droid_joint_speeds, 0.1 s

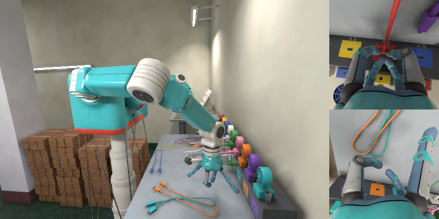R joints 86 45 -113 83 101 -51 -17, 494 -243 61, -1 1 -100, 39 92 0, 13, tips 0 -13 111, 90 0 114, 0 13 111, -92 0 112. L joints 75 57 -118 95 4 -35 83, 563 322 50, 71 -7 -70, -52 62 -58, 4, tips 0 14 120, 18 0 121, 0 -3 115, -6 0 116. Torso joints 517. Base. Camera 467 -827 465, -22 96 -19, 97 22 -5

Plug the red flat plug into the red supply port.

[0.01, 0.00, 0.00, 0.01, -0.01, 0.00, 0.01, 0.89, 0.000, 0.000, 0.000, 0.000, 0.000, 0.000, 0.000, 0.000, 0.000, 0.000, 0.000, 0.000, -0.04, 0.07, 0.02, 0.15, -0.06, -0.11, 0.01, 1.00, 0.000, 0.000, 0.000, 0.000, 0.000, 0.000, 0.000, 0.000, 0.000, 0.000, 0.000, 0.000, 0.000, 0.000, 0.000, 0.00]
